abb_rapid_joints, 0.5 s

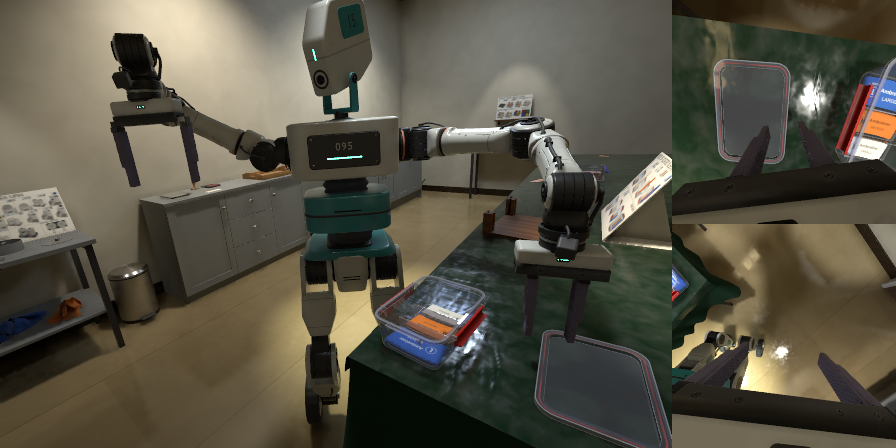R joints -3 119 27 100 -56 105 -157, 347 -412 378, 0 0 -100, 0 -100 0, 128. L joints 93 44 -107 69 97 -77 1, 564 343 77, 0 0 -100, -39 -92 0, 53. Torso joints 326. Base. Camera 1052 -18 464, -95 -2 -30, 0 100 -8
T_ROB_R: MoveAbsJ [-2.9,119.0,27.0,100.3,-56.1,104.9,-157.2], vmax, fine, tool0;
T_ROB_R: g_MoveTo 128.0;
T_ROB_L: MoveAbsJ [93.2,43.9,-106.5,68.7,97.3,-77.5,0.7], vmax, fine, tool0;
T_ROB_L: g_MoveTo 52.6;
Set_torso [326.5];
Set_base [0.0,0.0,0.0];

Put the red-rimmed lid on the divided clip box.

T_ROB_L: MoveAbsJ [90.9,43.3,-105.7,67.8,96.3,-76.3,-11.6], vmax, fine, tool0;
T_ROB_L: g_MoveTo 29.6;
